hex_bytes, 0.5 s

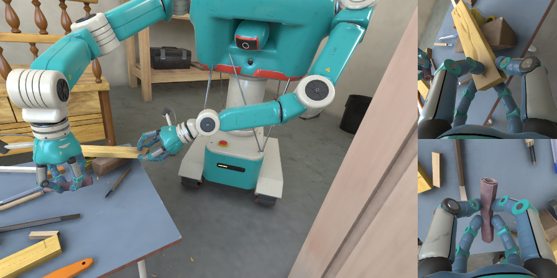R -287 340 367, 0 100 -1, 41 1 91, 19, tips 0 -16 123, 15 0 122, 0 16 122, -16 0 122. L -164 348 531, -86 51 -6, -7 1 100, 31, tips 0 22 123, 14 0 119, 0 -23 122, -16 0 120. Camera 669, 4 47 88, 100 -9 0

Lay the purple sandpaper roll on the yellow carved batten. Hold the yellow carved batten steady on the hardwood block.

8F1D0A6697F77ECA6CF7E8008008008008008008008008008008008007FC7FC804800800800DD8800800800800800800800800800800800800
